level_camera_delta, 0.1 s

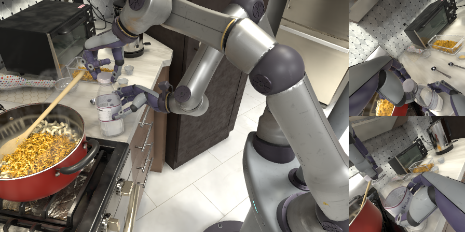R -158 491 625, -88 35 -33, -35 -1 94, 61, tips 18 9 137, 26 87 138, 6 86 138, -15 84 134. L -171 373 618, -9 100 -3, 94 8 -33, 33, tips 17 -26 137, 25 -76 137, 5 -75 138, -11 -27 70. Camera 579, 4 64 77, 100 -6 0

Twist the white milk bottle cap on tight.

R500500500500500500486t500511500i501495500m500496499r499499500 L499501500500500500485t500477494i499512497m500512495r500500501
